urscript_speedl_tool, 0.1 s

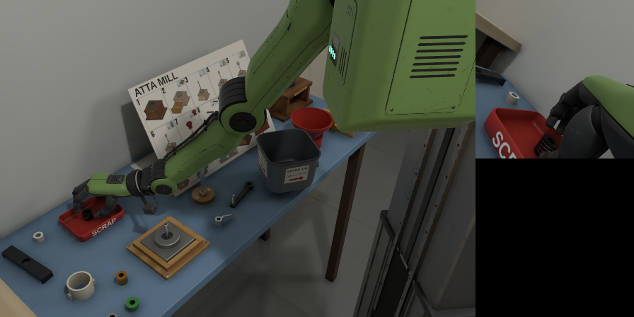R -350 830 864, -54 84 3, -84 -54 5, 31, tips 15 24 125, 24 70 126, 6 69 125, -10 40 66. Base. Camera 861, 1 61 79, 100 -2 0

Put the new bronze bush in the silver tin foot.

speedl(in_tool([-0.008, 0.028, -0.027, 0.00, 0.00, 0.00]), a=5)
rq_move(162)
set_thumb([-0.002, -0.036, -0.011])
set_index([-0.010, 0.025, -0.010])
set_middle([0.000, 0.037, 0.000])
set_ring([0.000, 0.000, 0.000])
set_base([0.000, 0.000, 0.00])
